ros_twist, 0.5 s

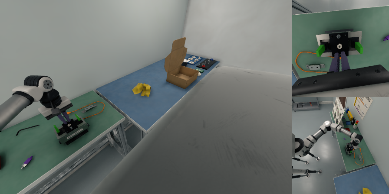R 772 -69 86, -1 0 -100, -10 99 0, 8. Base. Camera 225 -65 539, 50 -59 -64, -76 -65 0

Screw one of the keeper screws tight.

twist: {linear: {x: -0.001, y: 0.000, z: 0.000}, angular: {x: 0.00, y: 0.00, z: 0.00}}
gripper: {position: 0.023}
cmd_vel: {linear: {x: 0.000, y: 0.000}, angular: {z: 0.000}}
